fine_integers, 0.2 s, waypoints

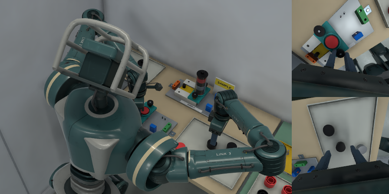R 414 -200 80, -1 0 -100, -96 -26 1, 63. L 278 104 75, 0 0 -100, -68 -73 0, 27. Base. Camera -390 -606 1192, 49 49 -72, 71 -70 1
41375,-19954,8037,24881,-19023,-115,6307,27794,10374,7455,-29202,11551,-72,2671,0,0,0

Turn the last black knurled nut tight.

41382,-19963,8047,24881,-19025,-117,6307,27699,10341,7555,-28149,13931,-73,1529,9,-9,-3
